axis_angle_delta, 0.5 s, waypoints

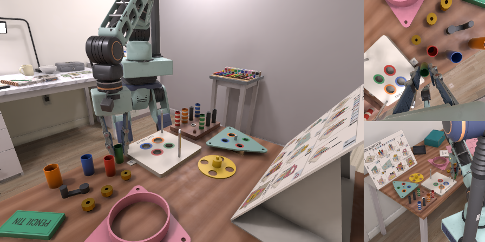R 574 -242 831, 0 0 -100, -1 -100 0, 25. Base. Camera 1118 -315 1153, -81 43 -40, 46 89 2

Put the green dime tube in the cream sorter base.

position: -0.1 6.7 5.9; rotation: -0.52 -0.85 0.04 0.1; gripper: 2.3
